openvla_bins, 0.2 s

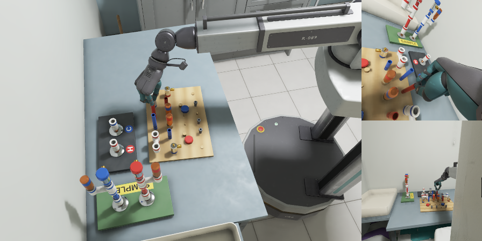R -107 -76 1074, -1 54 84, -62 66 -43, 6, tips 15 37 122, 24 58 122, 6 57 123, -8 29 66, -17 31 59. Base. Camera 1803, -2 -55 -84

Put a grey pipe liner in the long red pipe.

128 133 137 128 128 128 0 128 128 128 128 128 128 128 128 128 128 128 128 128 128 128 128 128 128
